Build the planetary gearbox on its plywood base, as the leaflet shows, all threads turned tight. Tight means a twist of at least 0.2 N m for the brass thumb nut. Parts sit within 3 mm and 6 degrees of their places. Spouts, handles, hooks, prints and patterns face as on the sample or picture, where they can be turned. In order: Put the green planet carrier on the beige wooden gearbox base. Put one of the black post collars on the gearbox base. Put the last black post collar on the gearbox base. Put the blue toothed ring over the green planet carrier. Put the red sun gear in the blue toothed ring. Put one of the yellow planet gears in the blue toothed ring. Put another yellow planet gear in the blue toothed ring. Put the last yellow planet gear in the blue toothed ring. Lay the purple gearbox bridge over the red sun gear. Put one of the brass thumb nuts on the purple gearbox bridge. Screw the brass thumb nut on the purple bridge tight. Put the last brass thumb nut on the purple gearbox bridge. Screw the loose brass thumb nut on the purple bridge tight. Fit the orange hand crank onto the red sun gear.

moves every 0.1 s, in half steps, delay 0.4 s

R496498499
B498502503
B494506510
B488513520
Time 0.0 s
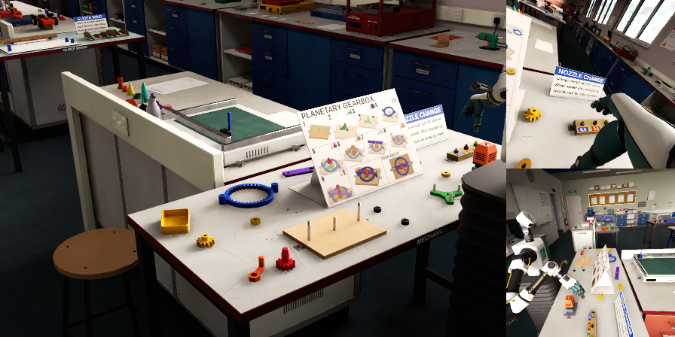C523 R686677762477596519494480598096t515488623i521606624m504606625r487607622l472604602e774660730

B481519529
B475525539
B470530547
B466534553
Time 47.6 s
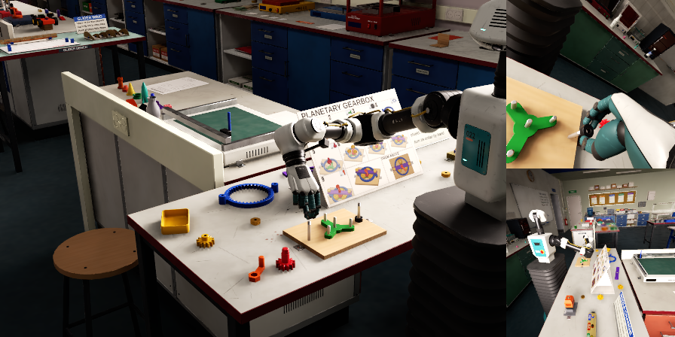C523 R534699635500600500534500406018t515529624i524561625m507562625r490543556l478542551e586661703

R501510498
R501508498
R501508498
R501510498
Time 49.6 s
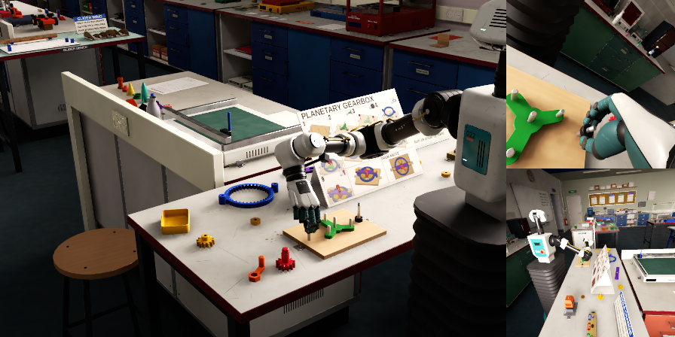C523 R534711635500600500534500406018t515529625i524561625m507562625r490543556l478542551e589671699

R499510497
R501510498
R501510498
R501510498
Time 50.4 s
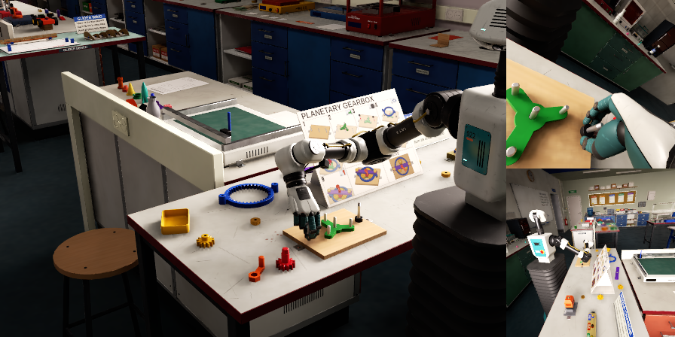C523 R534715635500600500534500406018t514530625i524561625m507562625r490543556l478542551e590675697

hold
hold
Rt501504499i500498499m500498499
Rt501500500i500500501m500499500
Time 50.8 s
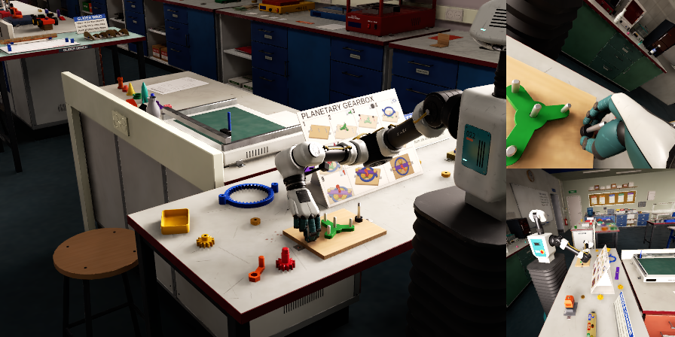C523 R534717635500600500534500406018t514530625i524561625m507562625r490543556l478542551e591676696

Rt500498500i500502500m500502500
Rt500496500i500504500m500504500
Rt500493500i500508500m500508500r500499502l500499501
Ri500508500r500497503l500500503
Rt500497499r500498506l500499503
Rr500499504l501498506
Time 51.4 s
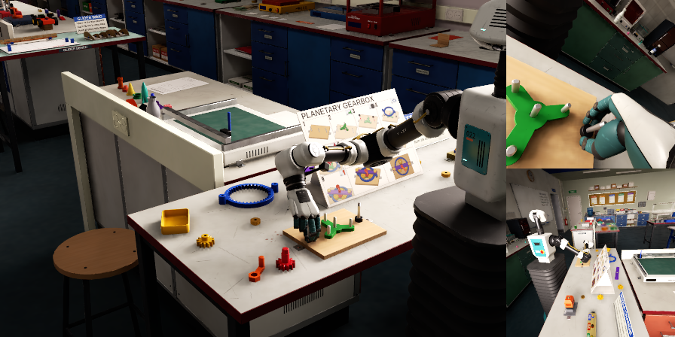C523 R534717635500600500534500406021t515528625i524563625m507564625r490543556l478542551e591676696

hold
Rr500500502l500500503
Rr500500502l500500502
Rr500500502
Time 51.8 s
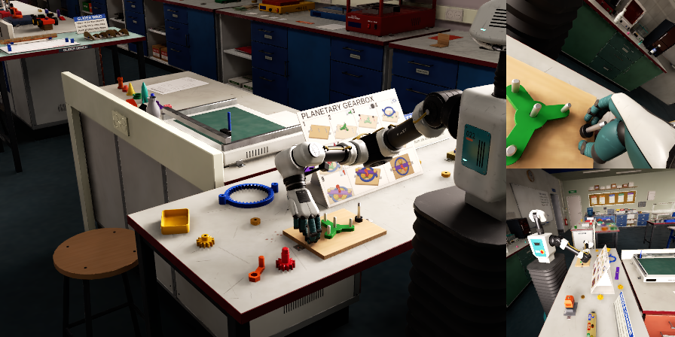C523 R534717635500600500534500406034t515522624i524571625m507571625r490540560l478541554e591676696

R501496498r500500502
Rr500500502
Rr500500502l501500501
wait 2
R497478495500502500500t500502500i500499500m500499500
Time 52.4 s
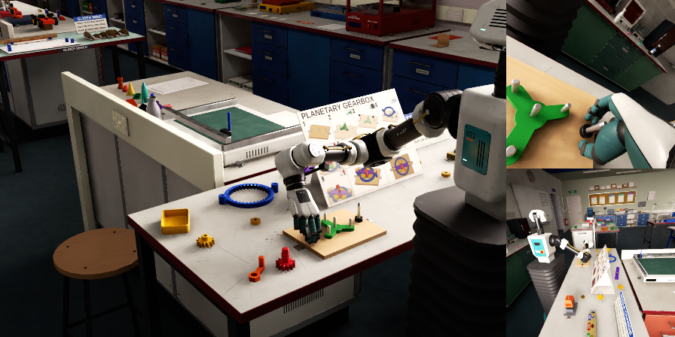C523 R534717635500600500534500406034t515522624i524571625m507571625r490540565l478539559e591676696

R492460493499506504500t501511498i499495499m499495498r500500498l500500498
R482454490497516508500t501504500i499498500m500498500r500501500l500499500
R474460489496524511500t501513498i499493499m500494499r500500498l500500498
R464466488497530516500t500500501i500499500m500500501r500500501l500500501
R459472489497532516500t499495502i501502501m500502501
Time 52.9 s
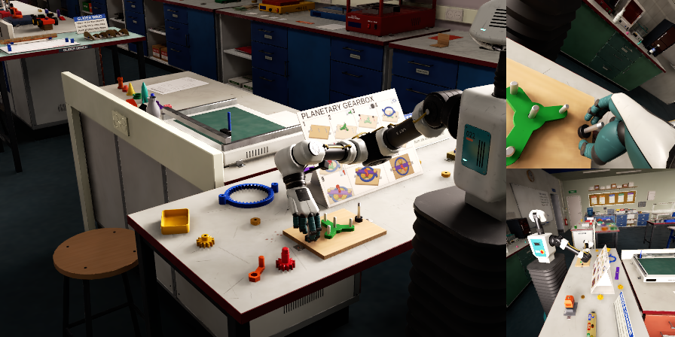C523 R533712634498600499531500405026t515528623i523568625m506568624r490540565l479540559e590673698

R459478491497534516500t499491502i501504501r500500502
R458482494497534516500
R457484496499536516500
R456484500499536516500
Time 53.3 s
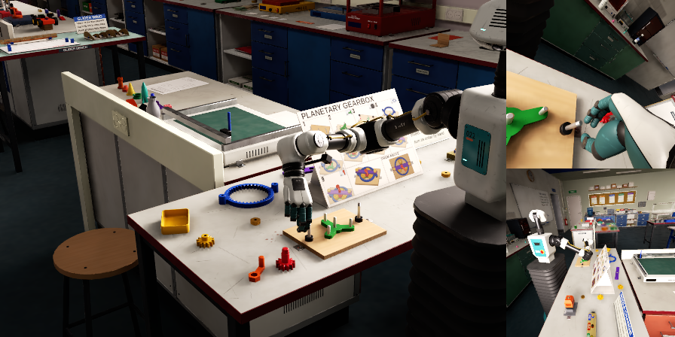C523 R526706632489599499512500401022t515530624i523567625m506567625r490540565l479539559e589666702

R456484505499534516500
R454484510499534515500
R453486516498536512500
R450486524498536512500
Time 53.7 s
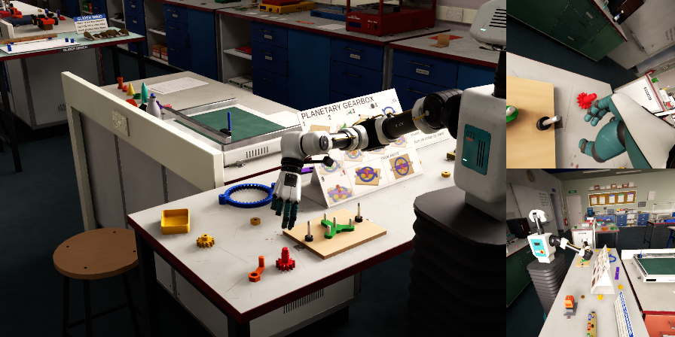C523 R515703633477597502484498401030t515524625i524569625m506569625r490540566l479539560e590666703

R448486531498536512500
R447486539498536512500
R448486550497538509500
R447486558495538509500
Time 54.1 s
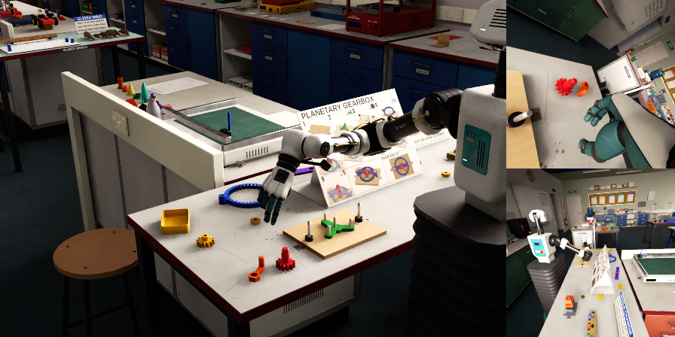C523 R506700636471595507462495407030t515524625i524569625m506569625r490540566l479539560e591669701

R447486565495538509500
R450486570495536509500
R452488577494536506500
R452490581494538504500
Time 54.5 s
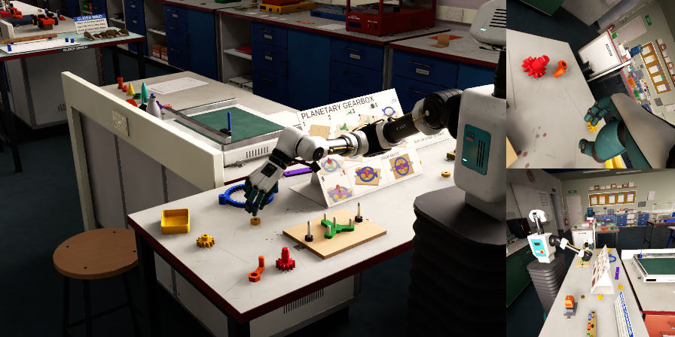C523 R494698647467594513440489421030t515524625i524569625m506569625r490540566l479539560e591668702

R453492584492538504500
R458494583492536504500
R464498585493536502500
R468500584492538497500
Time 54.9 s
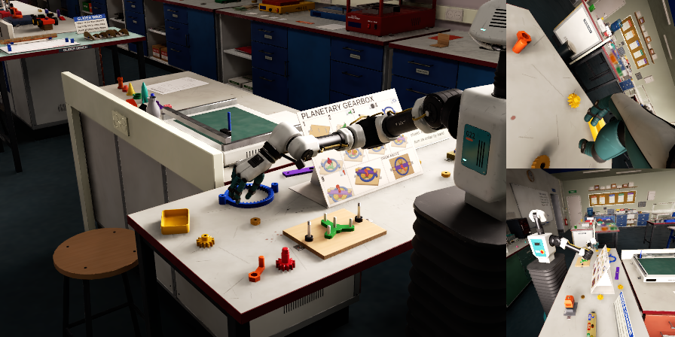C523 R483696666467593518420482443030t515524625i524569625m506569625r490540566l479539560e590663705

R474504580491538495500
R479506575491536495500
R484510573491536495500
R488512570492536493500
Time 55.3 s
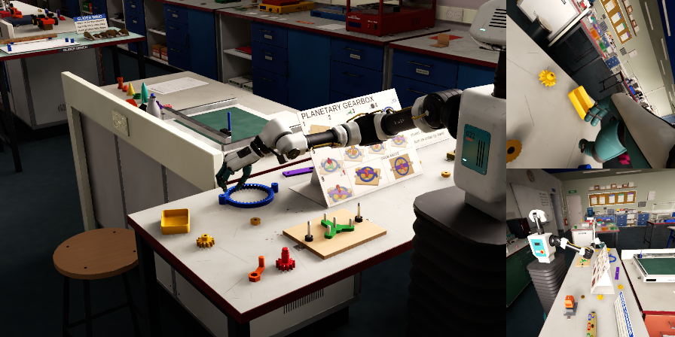C523 R476696682472594520409480464030t515524625i524569625m506569625r490540566l479539560e588662704

R491514566492536493500
R494514563490536492500
R497516560488534492500
R500516559488534492500
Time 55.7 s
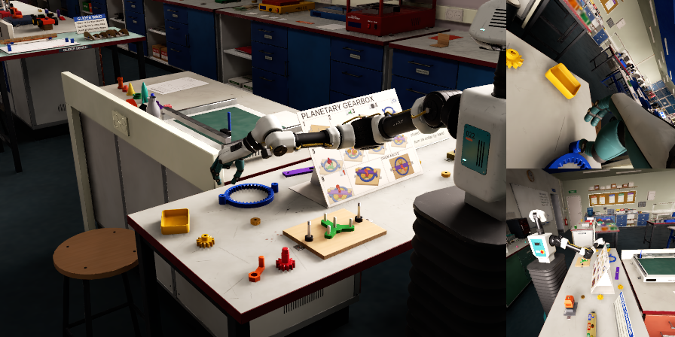C523 R472699698481596519402483490030t515524625i524569625m506569625r490540566l479539560e585665700

R502518558488536492500
R503518556487534494500
R502516551487532494500
R505512544489528494500
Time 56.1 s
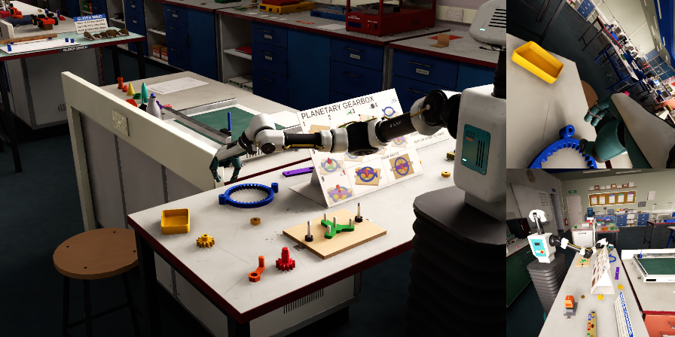C523 R471703711491599514402489517030t515524625i524569625m506569625r490540566l479539560e580667695

R506512534491522497500
R505508529492518497500
R504504520494514498500
R505502510496510499500
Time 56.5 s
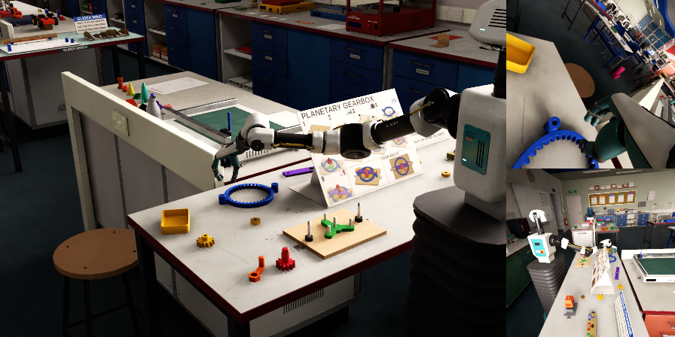C523 R472708722499600504409497541030t515524625i524569625m506569625r490540566l479539560e574666690

R505500504
hold
hold
hold
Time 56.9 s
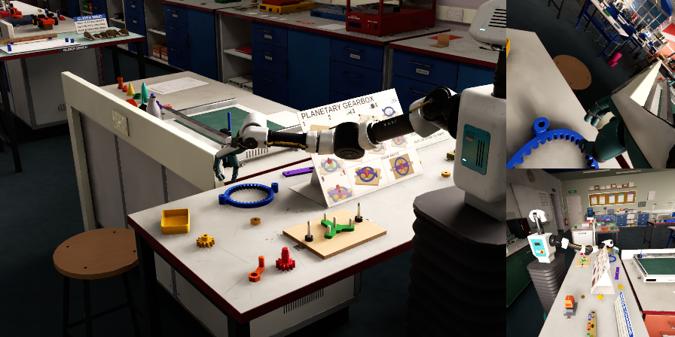C523 R472709726500600500413500549030t515524625i524569625m506569625r490540566l479539560e570664687

hold
hold
R509494499
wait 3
R505514497
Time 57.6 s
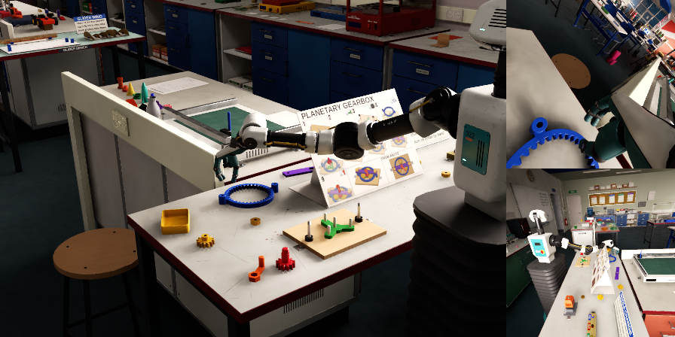C523 R472709726500600500413500549030t515524625i524569625m506569625r490540566l479539560e570664687

R505534497
R506546496
R503542497
R503534497
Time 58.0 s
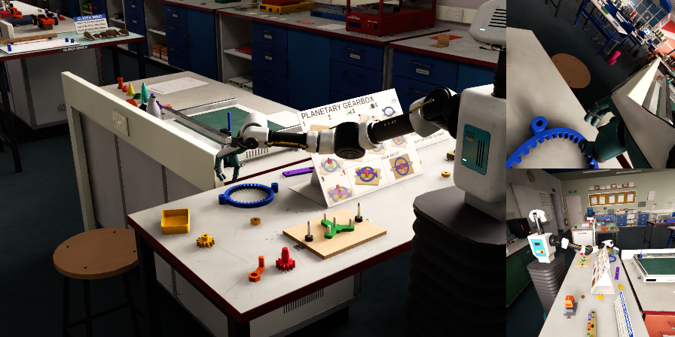C523 R472709727500600500413500549030t515524625i524569625m506569625r490540566l479539560e571665688

R505522497
R505508497
hold
hold
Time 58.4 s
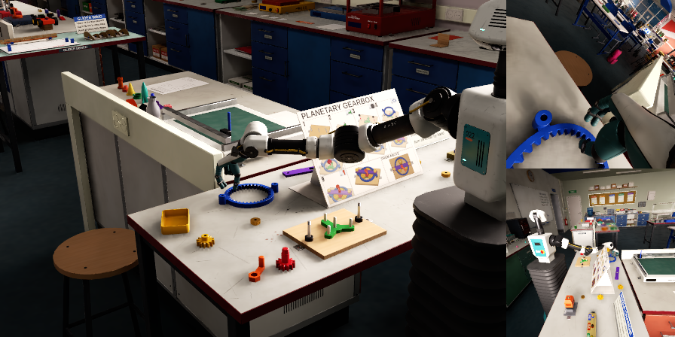C523 R472719726500600500413500549030t515524625i524569625m506569625r490540566l479539560e569667684

hold
Rt500506500i500495500m500495500
hold
Rt500507500i500495500m500495500
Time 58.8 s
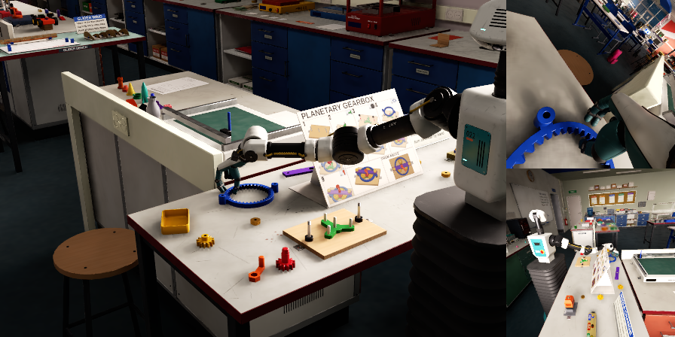C523 R472721726500600500413500549030t515524625i524569625m506569625r490540566l479539560e568667683

Rt500508499i500495500m500495500
Ri500495500m500495500
Rt500507499i500494500m500495500
Ri500494500m500494500
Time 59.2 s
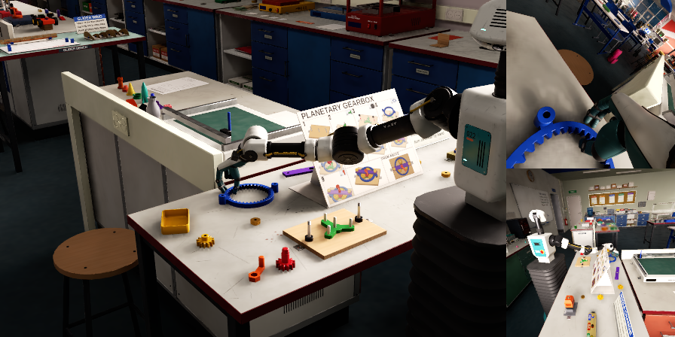C523 R473720726500600500413500549023t515527625i524564625m506564625r490540566l479539560e568667683

Rt500506500i500494500m500495500
Rt500502500i500497500m500499500
Rt501513496i499495498m499495497r500500499l500500499
Rt502524491i497491495m499491494r500500497l500500497
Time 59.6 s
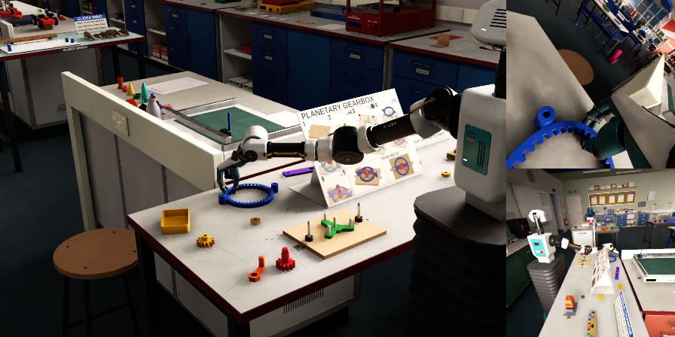C523 R472720726500600500413500549014t515530625i524558626m506558626r490540566l479539560e568667683

Rt504531487i497487494m499487493l501500497
Rr500500497
Ri497486494r500500497l501501498
Rm499487494l501500498
Rt503528489r500500497l500500498
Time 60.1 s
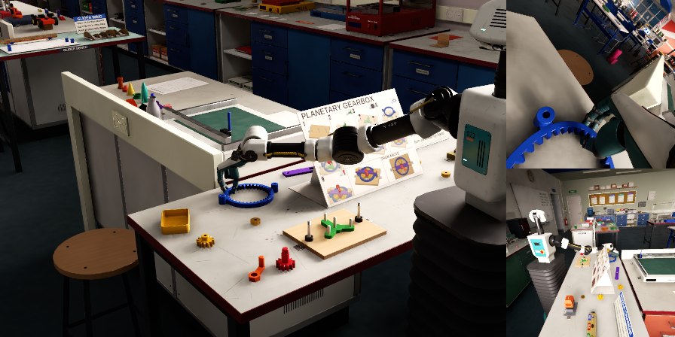C523 R472721726500600500413500549010t515532624i524557625m506557625r490540564l478539558e568667683

Rr500500497l500500498
R505500497
R506486494r500501497l500501498
R506468487500498500500
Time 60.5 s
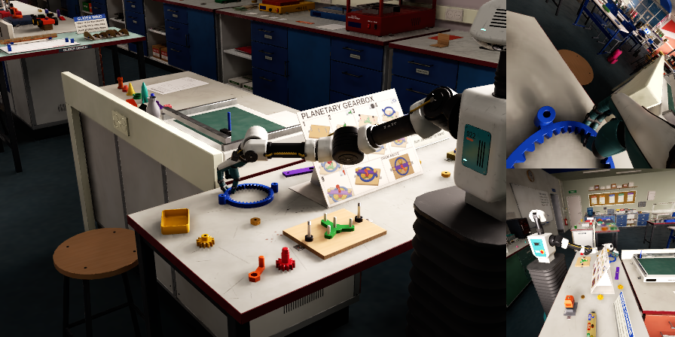C523 R472721726500600500413500549009t514533624i523557625m505557625r490540561l479540555e568667683

R508458463501494498500
R515460435499492496500r500501499l500501498
R519466410500490494500
R520468401500488494500
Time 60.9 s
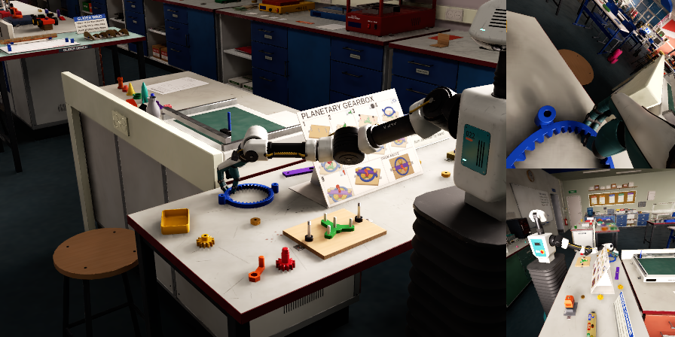C523 R473719725500600500413500549009t514533624i523556625m505557625r490541558l479541553e570667685

R519470397499486491500t503529488i498487495m500489495r499501499
R519472399499486491500
R517470398499486491500
R517468396499486491500
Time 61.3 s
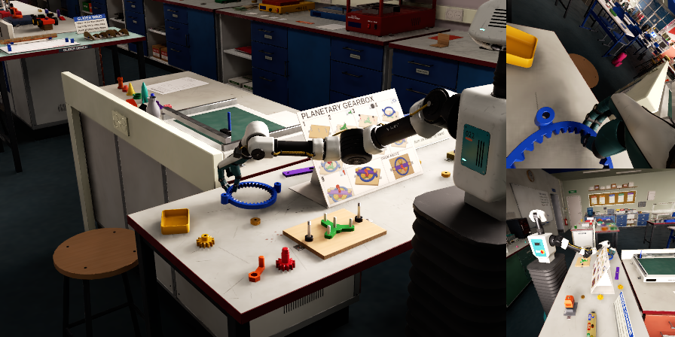C523 R476712707504600501409503542009t514532624i523556625m505556625r490542557l478542551e577671689

R517466398501488492500
R517466398501488492500
R518468401501486492500
R517468403501486492500
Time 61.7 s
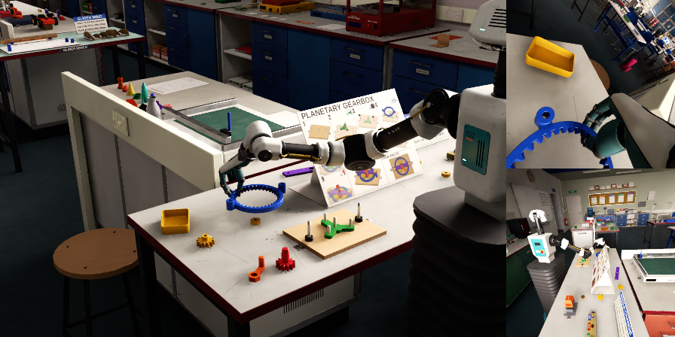C523 R479706686510600501406509533009t514532624i523556625m505556625r490542556l478542551e577675685

R516470413501488492500
R512474424500490494500
R512478437500492494500
R510482451499494496500
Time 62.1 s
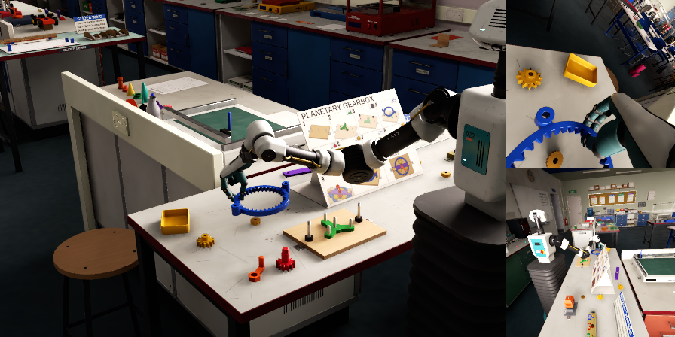C523 R482701666514599504404513524009t514532624i523556625m505556625r490542556l478542551e573681673

R507486473
R506492489501498498500
hold
hold
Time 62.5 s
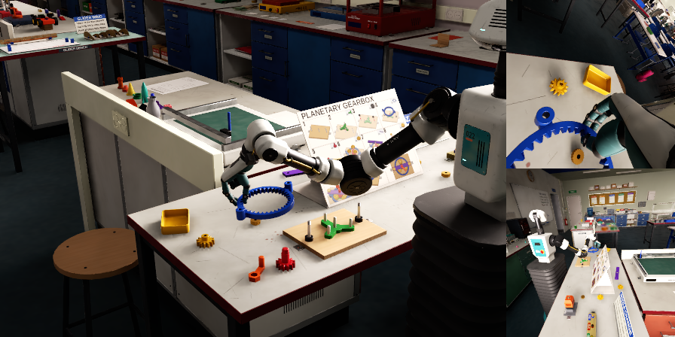C523 R484697655517598505403516519009t514532624i523556625m505556625r490542556l478542551e570683661

hold
hold
R501496498
Rt502529488r500501500
hold
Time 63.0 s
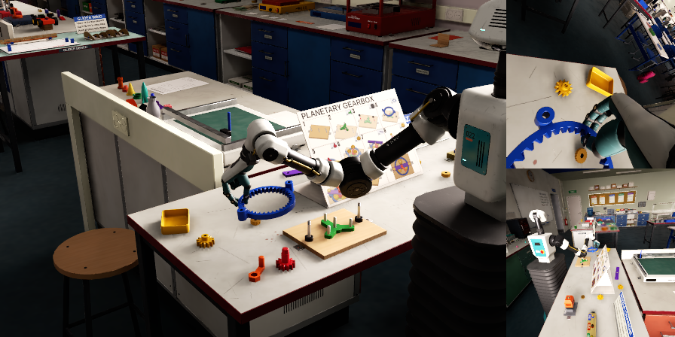C523 R485697654518598505403517518009t514532624i523556625m505556625r490542556l478542551e569683660

hold
B497500500
B487500500
B472501501
B459501501
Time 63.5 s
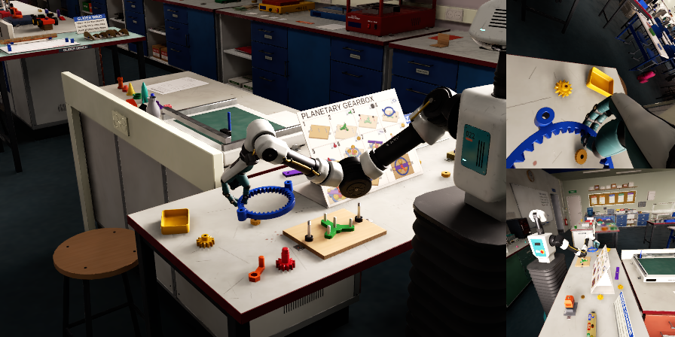C523 R484697654518598505403516518009t514532624i523556625m505556625r490543556l478542551e569683660

B448501501
B441501501
B438502502
B441502502
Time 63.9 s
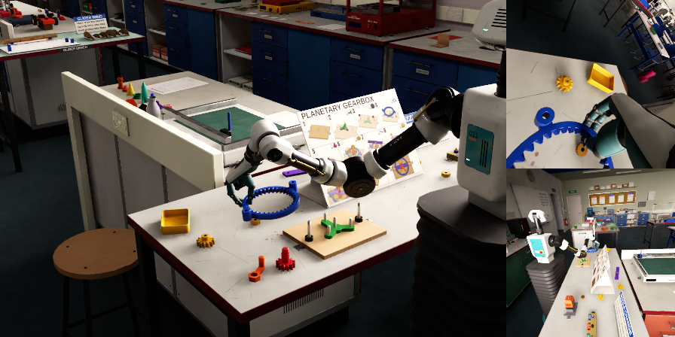C523 R493698657518598505403517518009t514532624i523556625m505556625r490543556l478542551e579683665

B446501501
B456501501
B467501501
B482501500
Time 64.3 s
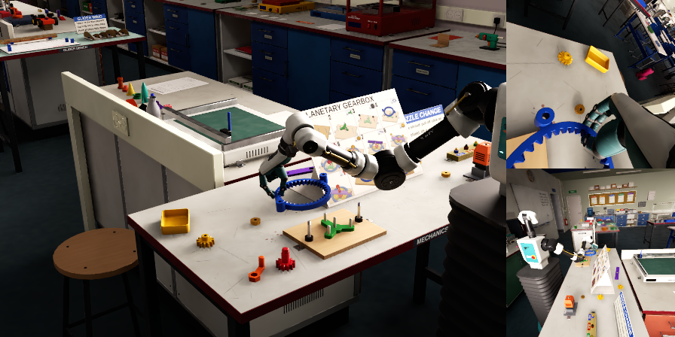C523 R520697668517598505403516518009t514532624i523556625m505556625r490543556l478542551e602683673

hold
hold
hold
hold
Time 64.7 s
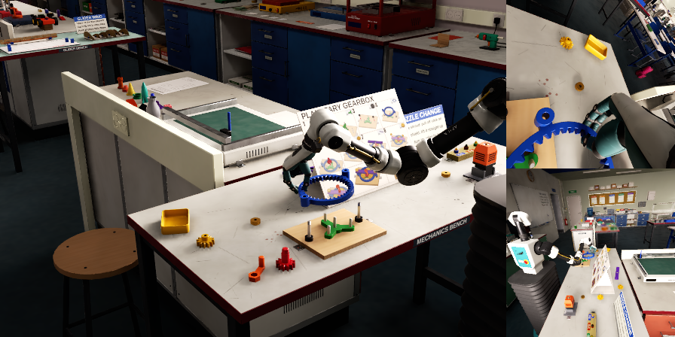C523 R531696673517598505403516518009t514532624i523556625m505556625r490543556l478542551e615683678

hold
Rt501529488m501489495
hold
Rt504529488m500488494
